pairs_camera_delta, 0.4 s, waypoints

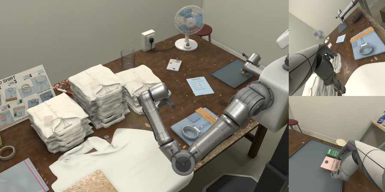R 819 -208 2251, -20 53 83, 82 -37 43, 28, tips 13 18 134, 16 78 135, 7 47 78, -11 44 70. L 93 55 1513, -20 64 74, -48 59 -64, 104, tips 9 10 133, 25 -112 135, 6 -113 135, -11 -113 131. Base. Camera 1373, 0 -76 -65

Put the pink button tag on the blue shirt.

R: position x=-127 y=+38 z=-48 rotation rx=-1.3 ry=-12.7 rz=-12.0 grip=-2 thumb thumb_x=+0 thumb_y=+1 thumb_z=+0 index index_x=+0 index_y=-2 index_z=-1 middle middle_x=+0 middle_y=+0 middle_z=+0 ring ring_x=+0 ring_y=+0 ring_z=+0 | L: position x=+0 y=+0 z=+0 rotation rx=+0.0 ry=+0.0 rz=+0.0 thumb thumb_x=+0 thumb_y=+0 thumb_z=+0 index index_x=+0 index_y=+0 index_z=+0 middle middle_x=+0 middle_y=+0 middle_z=+0 ring ring_x=+0 ring_y=+0 ring_z=+0
